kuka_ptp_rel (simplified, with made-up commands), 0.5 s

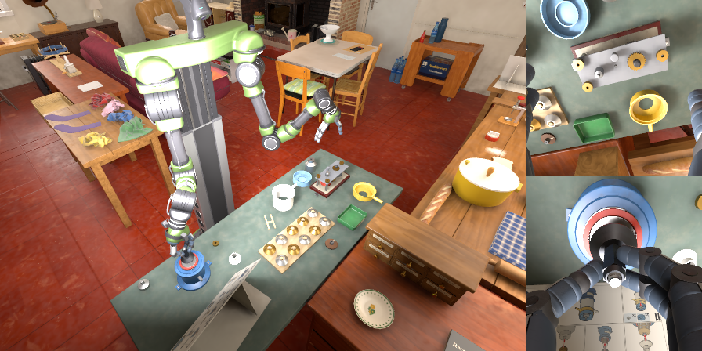R joints 27 -8 129 -28 -94 -140, 361 -421 952, -1 2 -100, -24 97 3, 9, tips 0 -16 145, 12 11 147, -12 10 146. L joints 35 9 133 -23 -106 -158, 385 480 1067, 0 0 -100, 34 94 0, 126, tips 0 75 145, 12 -74 147, -12 -74 147. Torso joints 666. Base. Camera 1036 -610 1875, -55 51 -66, 70 72 -3

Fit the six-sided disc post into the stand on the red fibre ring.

R: PTP_REL {A1 0.06, A2 -0.93, A3 -2.17, A4 -0.04, A5 2.62, A6 1.31}
R: GRIP(0.0)
